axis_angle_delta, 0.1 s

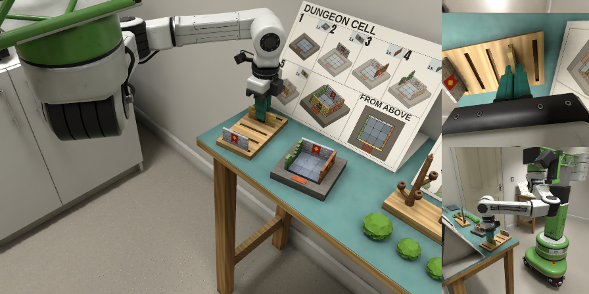R 800 47 43, 0 0 -100, 98 19 0, 6. Camera 140 -515 675, 51 56 -66, 74 -68 -1

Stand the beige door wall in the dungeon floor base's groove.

position: 0.0 0.0 0.5; gripper: 0.0
